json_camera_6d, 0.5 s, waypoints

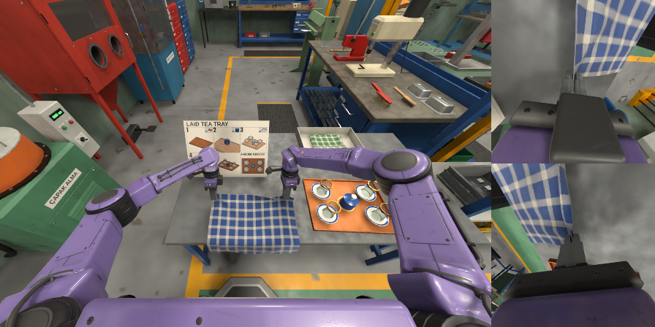R 186 152 760, 0 86 51, 0 -51 86, 3. L -146 155 763, 0 86 50, 0 50 -86, 6. Base. Head 0 50. Camera 1543, 0 -64 -77
{"right": {"position": [0.186, 0.152, 0.760], "rotation": [-1.000, 0.002, 0.002, 0.001, -0.506, 0.863], "gripper": 0.003}, "left": {"position": [-0.146, 0.155, 0.763], "rotation": [1.000, 0.002, -0.002, -0.003, 0.505, -0.863], "gripper": 0.006}, "base": [0.000, 0.000, 0.000], "head": [0.002, 0.872]}

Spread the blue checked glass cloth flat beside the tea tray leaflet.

{"right": {"position": [0.187, 0.124, 0.813], "rotation": [-1.000, 0.001, 0.001, 0.001, -0.587, 0.809], "gripper": 0.005}, "left": {"position": [-0.147, 0.124, 0.813], "rotation": [1.000, 0.003, -0.001, -0.003, 0.586, -0.811], "gripper": 0.000}, "base": [0.000, 0.000, 0.000], "head": [0.003, 0.872]}
